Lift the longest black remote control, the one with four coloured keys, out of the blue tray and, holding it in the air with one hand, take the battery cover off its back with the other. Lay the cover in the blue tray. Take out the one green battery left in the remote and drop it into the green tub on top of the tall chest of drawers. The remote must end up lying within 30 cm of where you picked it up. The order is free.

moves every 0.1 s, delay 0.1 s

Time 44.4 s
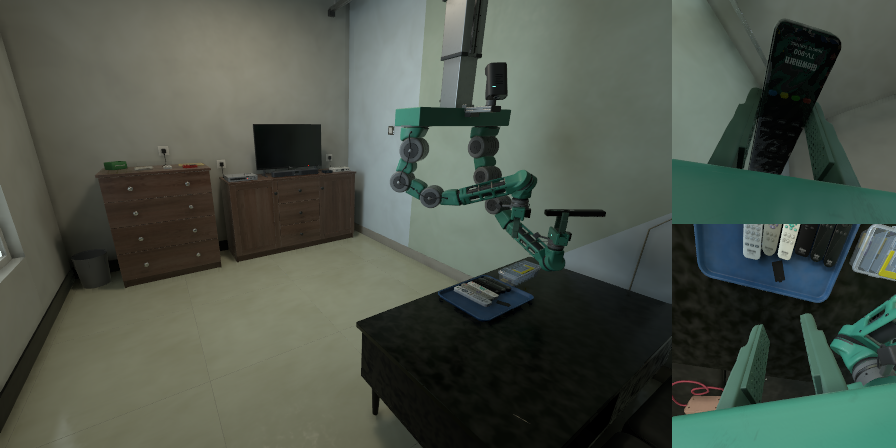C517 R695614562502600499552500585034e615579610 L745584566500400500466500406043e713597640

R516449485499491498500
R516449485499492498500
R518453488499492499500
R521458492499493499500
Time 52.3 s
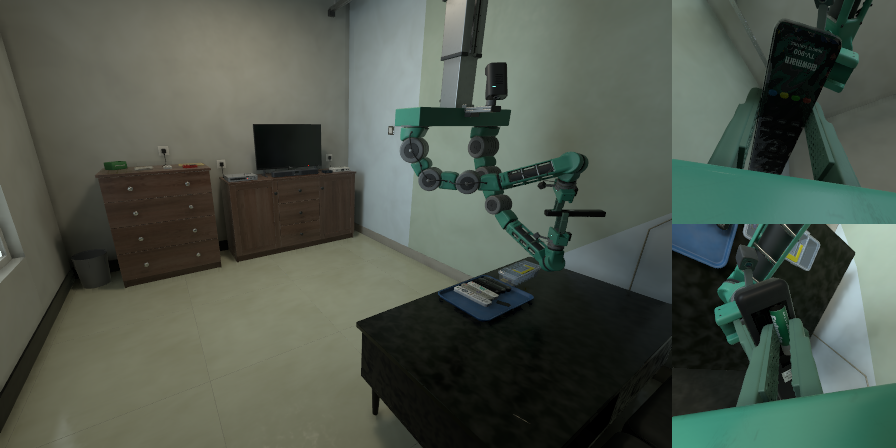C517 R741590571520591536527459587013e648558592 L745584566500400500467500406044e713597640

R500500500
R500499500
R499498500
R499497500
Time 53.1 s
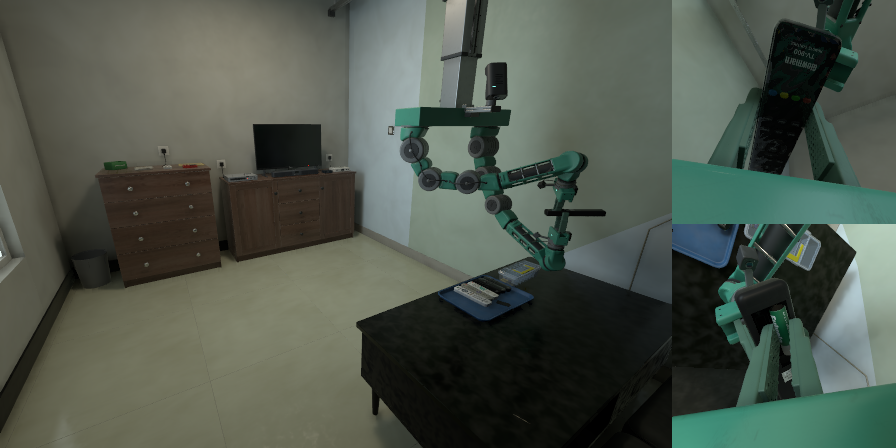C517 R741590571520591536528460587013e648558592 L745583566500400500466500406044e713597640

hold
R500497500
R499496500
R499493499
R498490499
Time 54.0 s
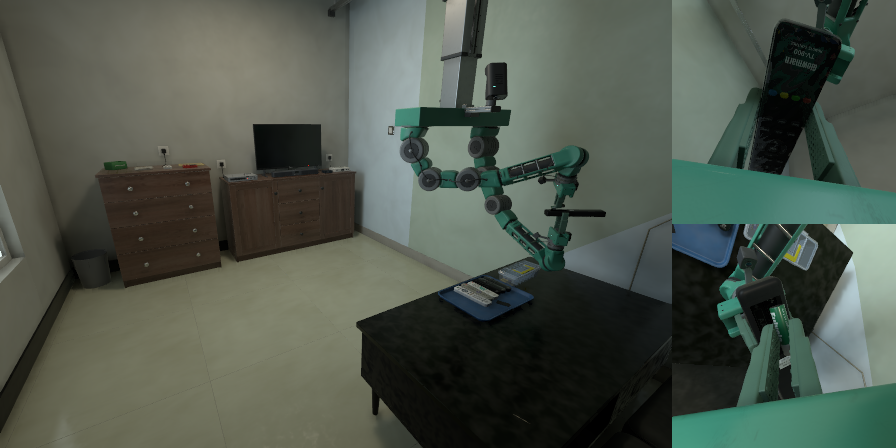C517 R740584571520591536528460587012e648555592 L745584566500400500466500406044e713597640

R499494499
hold
hold
hold
R497499497
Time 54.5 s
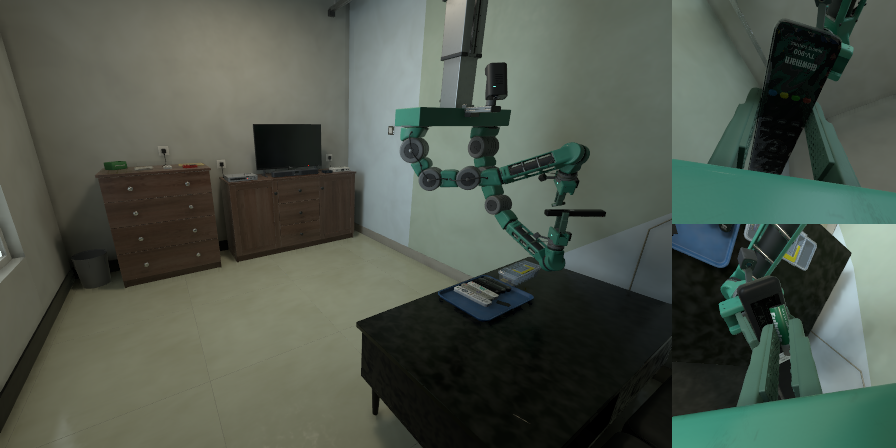C517 R739582570520591536528459587012e648553592 L745584566500400500466500406044e713597640

R493498493
R487497488
R482496484
R475495478500501500500
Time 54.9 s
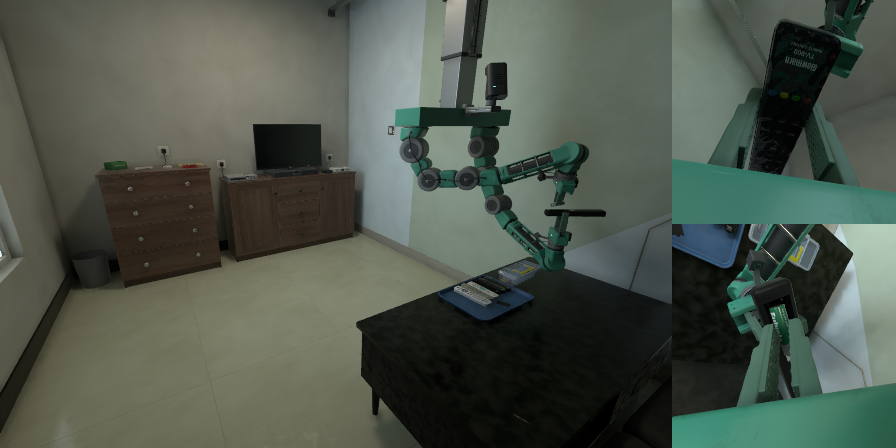C517 R736581567520591536528459587012e647553591 L745584566500400500466500406044e713597640

R470494473499503501500
R467496469497506501500 L502501502500499502500
R465497467496508501500 L504503504500498505500
R463500466496510502500 L507507507500496510500
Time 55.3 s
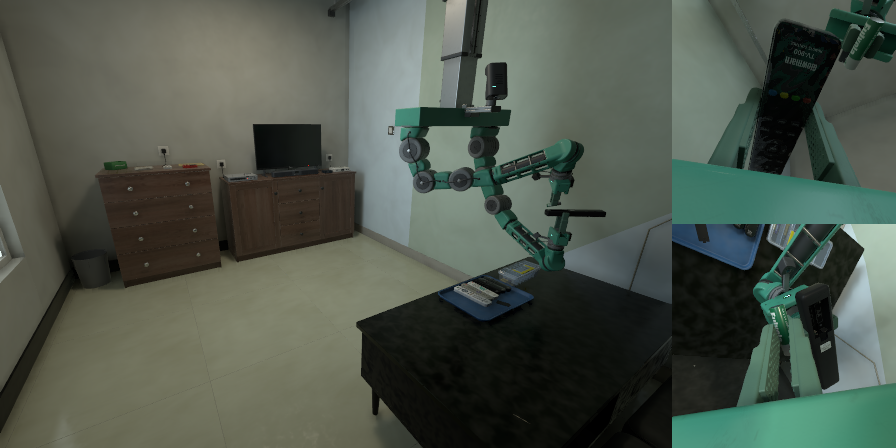C517 R723579556522592532533462586012e640554589 L746584567502400500467500405044e713597641

R461501465495512502500 L510511508501494514500
R462502465494513502500 L510514508502493516500
R462502465494514502500 L510514508502493517500
R462502464494514502500 L509515506503493518500
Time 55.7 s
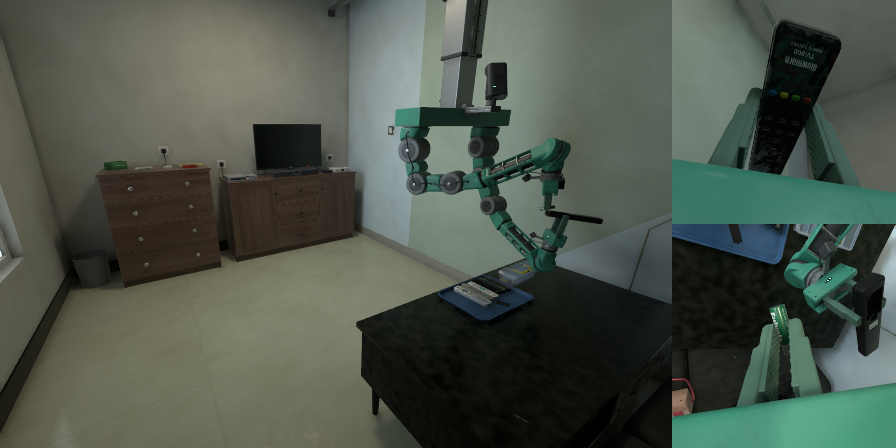C517 R707579541525594521548469582012e630558588 L750588570522402499476496403044e709599645

R461502464494514502500 L507516502504494519500
R461502464494514502500 L504516499505495519500
R461502465494514502500 L501515497505496518500
R461502465493514502500 L498514494505497518500
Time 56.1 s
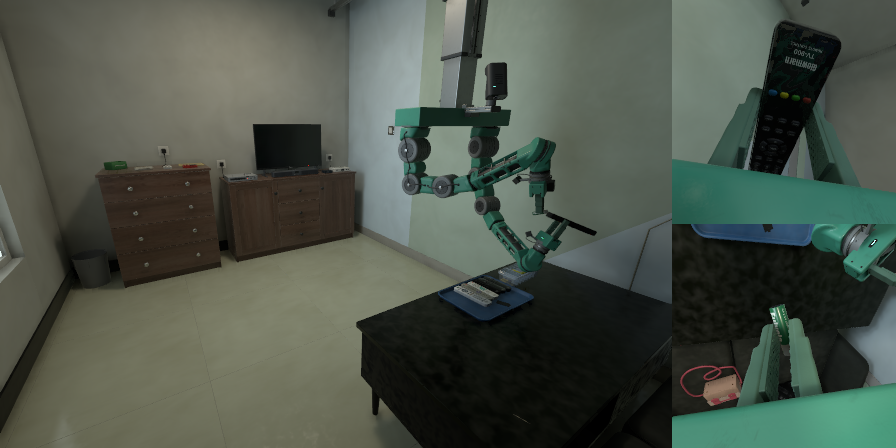C517 R691580527526596508565477572012e623562587 L752595571547412496485497401044e704601651

R461502464493514502500 L495513492505497519500
R460502463494515502500 L492510490505497519500
R460501464494514502500 L490508489505497519500
R460501464493514501500 L489504488504498519500
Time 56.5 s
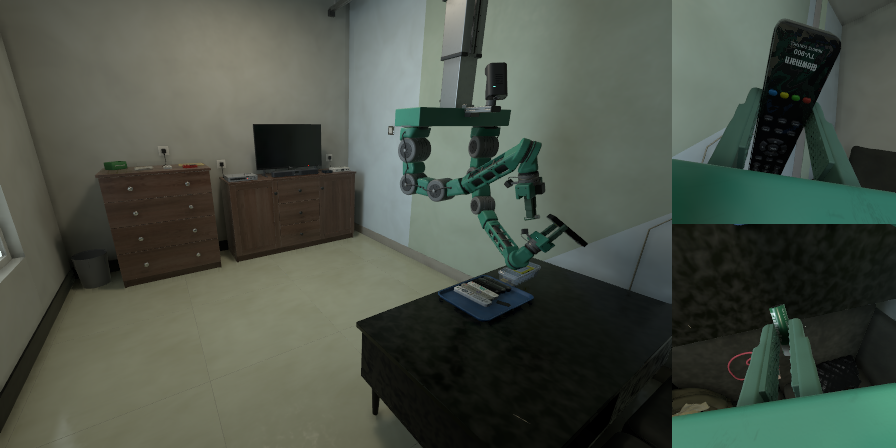C517 R674581512523597495579484559012e617566586 L750600567569428492490501400044e700602655

R461502465493514502500 L488502488503498519500
R460501465494514502500 L487500488503497519500
R460500464494514502500 L486499488503497519500
R460501464493514501500 L486499488503497519500
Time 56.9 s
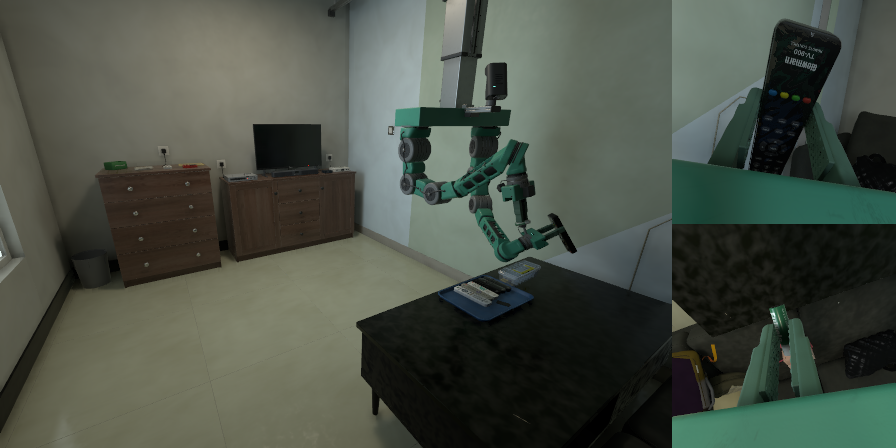C517 R658581498519597482590491544012e612569583 L744601563586450492493504400044e697601657

R460501464493514502500 L486499490503497519500
R459501465493515502500 L487499490504497519500
R459500465494515502500 L487501489505498518500
R460500466494514501500 L486503488505499519500
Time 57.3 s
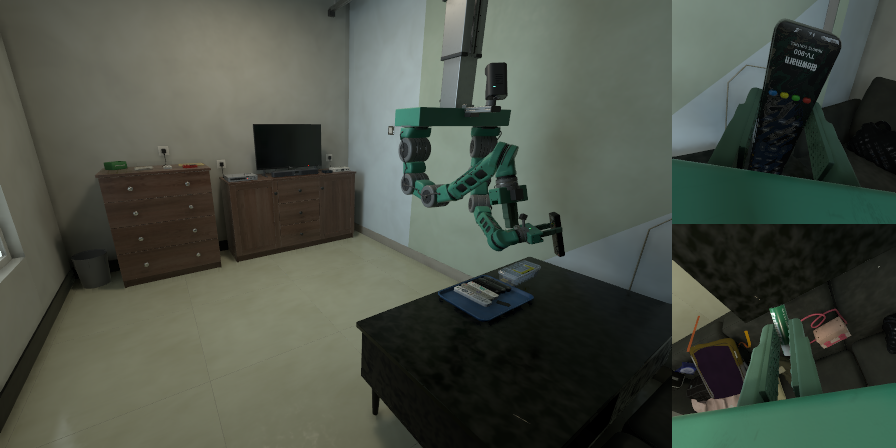C517 R641582483511595470597496525012e608571579 L739601558597476494495509400044e695600654

R462501467494513501500 L485505489506500519500
R468501473494511501500 L485506488506501518500
R474500478495509502500 L485509488507502518500
R482500485497506501500 L484511487508503518500
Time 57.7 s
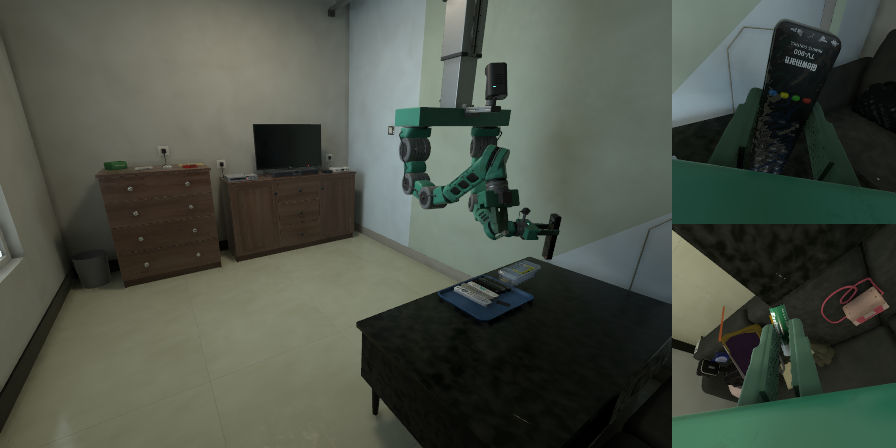C517 R626582471504592462600499508012e604572575 L732603553600502492492516402044e693598651

R487500490498504501500 L483514487509503517500
R494500495 L482516486509504516500
R499499498499501500500 L481518486509505516500
L480521486509507517500
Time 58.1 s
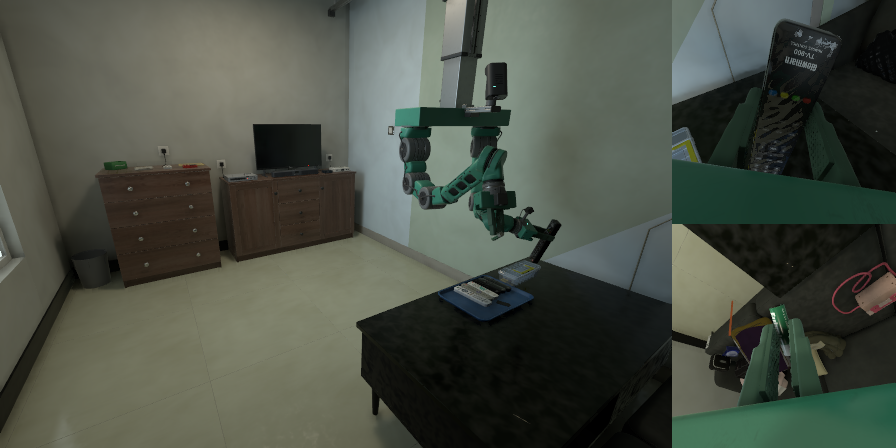C517 R621582467501591459600500503012e603572573 L725610548595528489482525405044e691595646

L479523487509507516500
L477526487509508516500
L476527488509508516500
R500500500 L475529488509508516500
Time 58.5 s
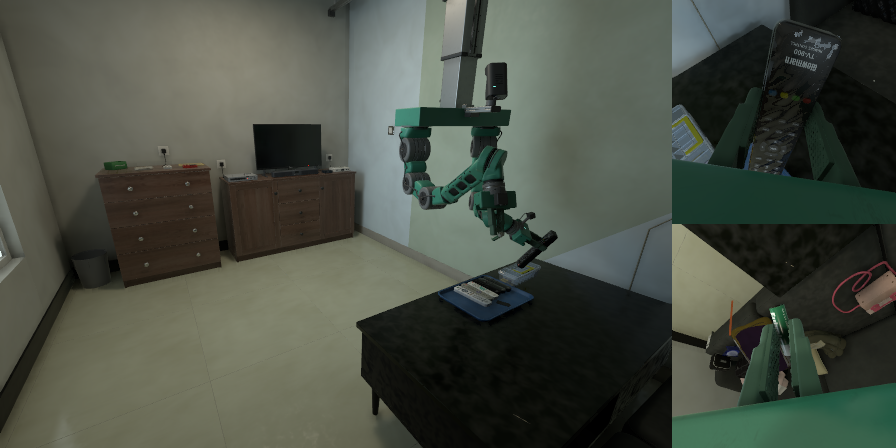C517 R621582467501591459600500502012e603572573 L716620543585550485465532412044e689594643

L474532490509508515500
L472534492509509515500
L470535493509509516500
L468537495509509516500
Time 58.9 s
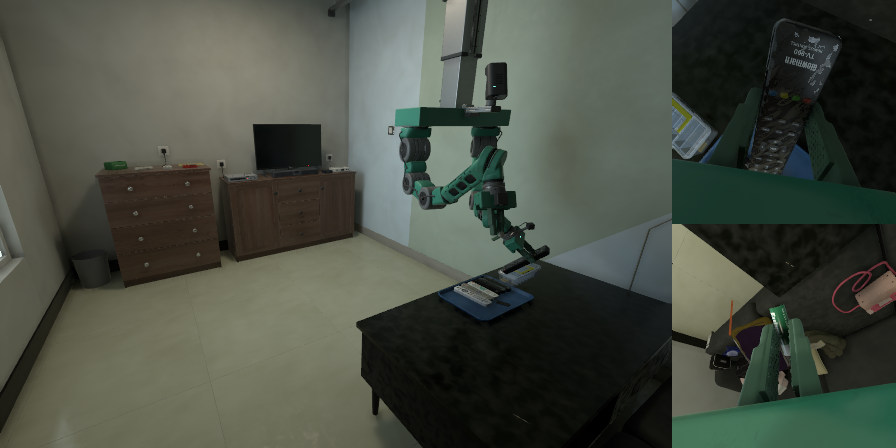C517 R621582467501591459600500502012e603572573 L704633539570569483448534421044e688592640

L467538497508508516500
L466540501508508516500
L466540503508507517500
L464542506508507517500
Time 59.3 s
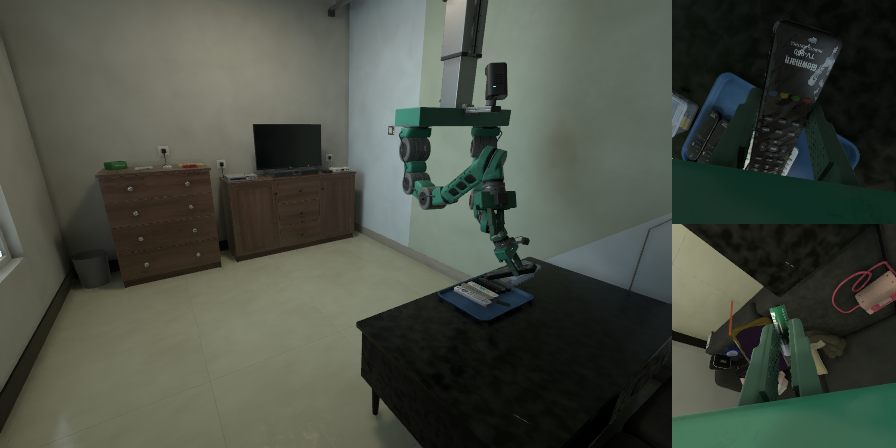C517 R621582468501591459600500502012e603572573 L691649538551585486433529432044e687591638

L463542508508506517500
L462542511508505518500
L461541514508504518500
L461541517508503518500
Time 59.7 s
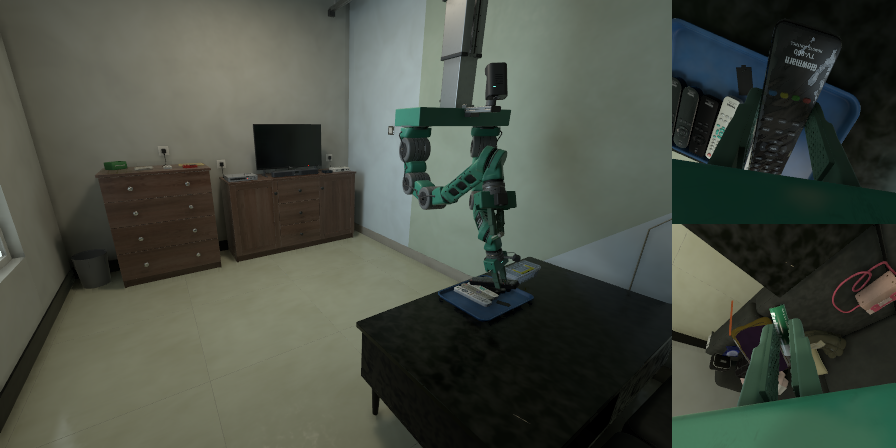C517 R621582468501591459600500502012e603572573 L675667542528596494422519441044e686591635

L461539519507503518500
L464537519507502517500
L469534517506500515500
L478531512504499511500
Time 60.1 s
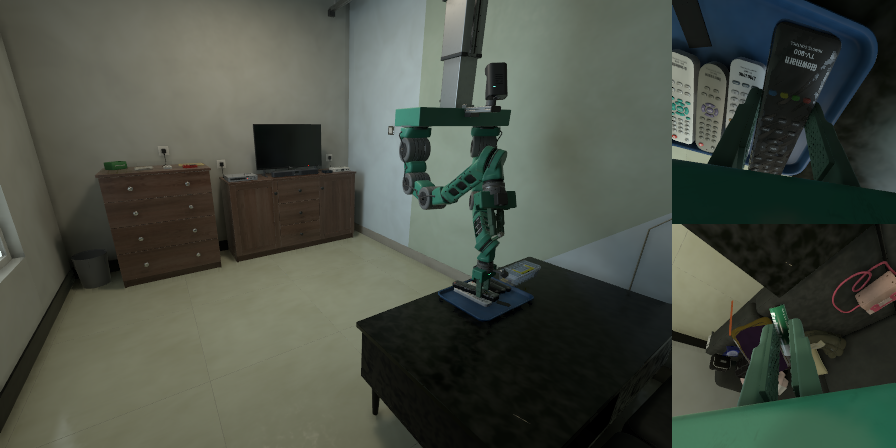C517 R621582468501591459600500502012e603572573 L660683550504600504417506445044e685591634

Re498486507 L488526507502500506500e499501497
L496522504501500503500
L499518501
L500515500
